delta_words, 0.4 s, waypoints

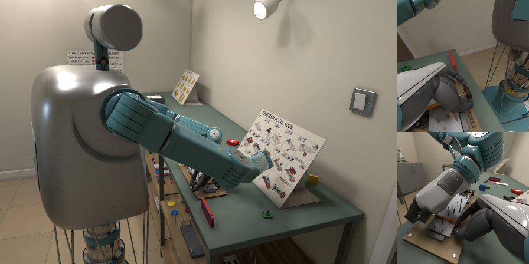R 99 573 952, -57 81 -11, -30 -8 95, 12, tips 15 28 124, 15 66 126, 7 44 67. L 3 572 918, -53 84 -10, -32 -9 94, 22, tips 14 -21 123, 21 -72 125, 7 -44 67. Base. Camera 600, 1 35 94, 100 -4 0

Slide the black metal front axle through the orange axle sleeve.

R away 1 close 12t500506499i501493498m500500500 L left 18 up 3 near 4 tipnear 1 close 1t501500502i500500500m500500499 B500500500
